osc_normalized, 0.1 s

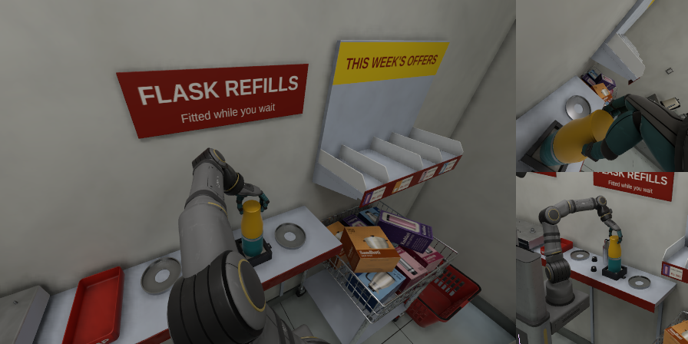R 443 -64 219, 0 0 -100, -13 -99 0, 48, tips 13 10 105, 18 71 105, 3 71 105. Base. Camera 20 120 653, 75 -37 -54, -44 -90 0

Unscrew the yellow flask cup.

[-0.004, -0.001, 0.003, 0.001, 0.003, 0.166, 0.17, 0.000, 0.000, 0.000, 0.000, 0.000, 0.000, 0.000, 0.000, 0.000, 0.000, 0.000, 0.000]
